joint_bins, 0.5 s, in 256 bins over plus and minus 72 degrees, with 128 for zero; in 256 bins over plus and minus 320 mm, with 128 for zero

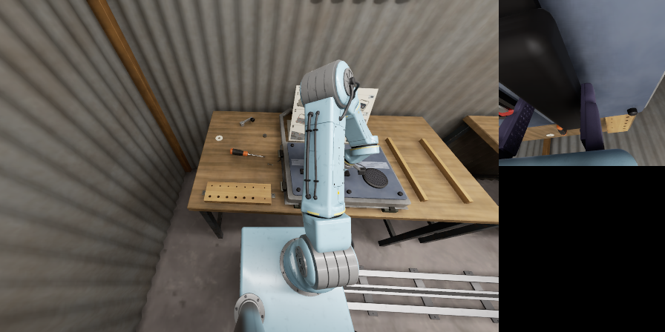R joints -6 49 -53 124 -97 -68 19, 414 -173 107, 1 27 -96, -100 5 0, 52. Torso joints 564. Base. Head 0 55. Camera 12 185 741, 57 0 -82, 0 -100 0

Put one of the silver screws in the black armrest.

126 124 125 128 124 126 132 186 128 128 128 128 128 128
